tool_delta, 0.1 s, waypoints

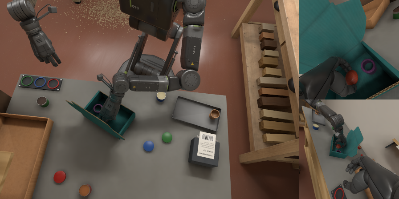R -385 791 512, 0 100 0, 49 0 -87, 26, tips 15 26 124, 23 67 125, 6 68 125, -10 40 66, -21 39 60. L -156 974 312, 0 100 0, 54 0 84, 43, tips 15 -16 125, 24 -74 126, 6 -74 125, -11 -43 56, -22 -41 51. Base. Camera 1009, 4 92 38, 100 -4 0

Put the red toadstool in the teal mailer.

R499499500500500500501t500500500i500499500m500500500r500500500l500500500 L500500501500500501506t500503500i500496500m500497500r500500500l501501501 B500500500
